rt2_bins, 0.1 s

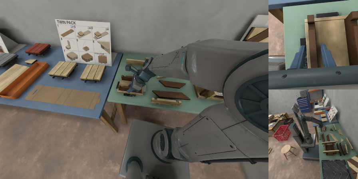R 305 279 846, -5 50 -86, 100 10 0, 32. Base. Camera -7 168 1320, 54 14 -83, 25 -97 0

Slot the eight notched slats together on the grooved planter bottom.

0 128 127 136 128 128 128 180 128 128 128
